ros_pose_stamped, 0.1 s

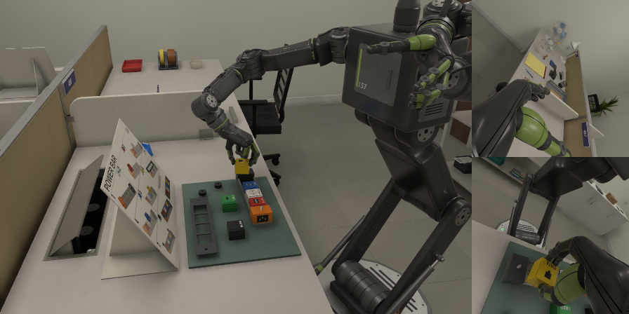R 421 -207 117, -2 1 -100, -85 52 2, 39, tips 15 22 124, 24 76 125, 6 76 125, -10 43 56, -22 42 51. L 422 369 557, 99 -6 -14, -1 -94 34, 96, tips 15 12 123, 21 -106 124, 4 -106 125, -13 -107 122, -28 -104 102. Base. Camera 929 848 734, -37 -81 -46, -90 43 -1
right_pose: {position: {x: 0.4208, y: -0.2069, z: 0.1166}, orientation: {x: 0.490, y: -0.872, z: -0.011, w: 0.005}}
right_gripper: {position: 0.0392}
right_thumb: {thumb_x: 0.0153, thumb_y: 0.0218, thumb_z: 0.1242}
right_index: {index_x: 0.0239, index_y: 0.0758, index_z: 0.1254}
right_middle: {middle_x: 0.0060, middle_y: 0.0761, middle_z: 0.1252}
right_ring: {ring_x: -0.0104, ring_y: 0.0429, ring_z: 0.0561}
right_little: {little_x: -0.0219, little_y: 0.0417, little_z: 0.0512}
left_pose: {position: {x: 0.4216, y: 0.3686, z: 0.5570}, orientation: {x: 0.746, y: 0.107, z: 0.643, w: 0.132}}
left_gripper: {position: 0.0960}
left_thumb: {thumb_x: 0.0150, thumb_y: 0.0120, thumb_z: 0.1231}
left_index: {index_x: 0.0211, index_y: -0.1056, index_z: 0.1242}
left_middle: {middle_x: 0.0040, middle_y: -0.1062, middle_z: 0.1253}
left_ring: {ring_x: -0.0126, ring_y: -0.1069, ring_z: 0.1215}
left_little: {little_x: -0.0281, little_y: -0.1044, little_z: 0.1022}
base: {forward: 0.0000, left: 0.0000, turn_left: 0.000}

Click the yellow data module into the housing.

right_pose: {position: {x: 0.4087, y: -0.1999, z: 0.1112}, orientation: {x: 0.591, y: -0.807, z: -0.009, w: 0.009}}
right_gripper: {position: 0.0241}
right_thumb: {thumb_x: 0.0173, thumb_y: 0.0458, thumb_z: 0.1177}
right_index: {index_x: 0.0228, index_y: 0.0628, index_z: 0.1234}
right_middle: {middle_x: 0.0060, middle_y: 0.0641, middle_z: 0.1222}
right_ring: {ring_x: -0.0106, ring_y: 0.0427, ring_z: 0.0561}
right_little: {little_x: -0.0212, little_y: 0.0409, little_z: 0.0518}
left_pose: {position: {x: 0.4214, y: 0.3691, z: 0.5572}, orientation: {x: 0.746, y: 0.107, z: 0.644, w: 0.133}}
base: {forward: -0.0001, left: -0.0002, turn_left: 0.000}
